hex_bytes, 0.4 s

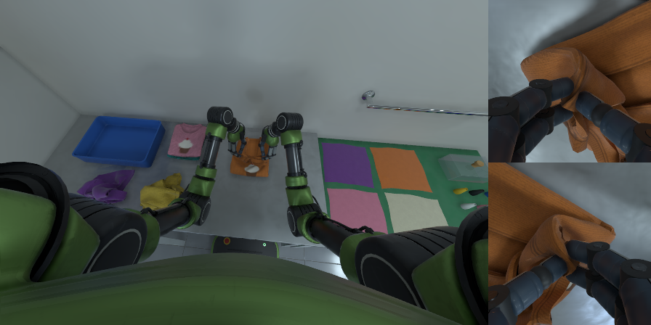R 100 700 403, -12 94 -31, 54 -20 -82, 0, tips 0 -9 145, 12 5 147, -12 3 147. L -29 700 419, 5 94 -33, 69 20 70, 0, tips 0 13 145, 12 -5 147, -12 -3 147. Base. Head 5 62. Camera 784, 0 88 47, 100 0 0

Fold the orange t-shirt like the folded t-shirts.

8167EE81F7D17E1803FFF80080080080080080080080080081481781A81F7E97FBFFF800800800800800800800800800800800800800800
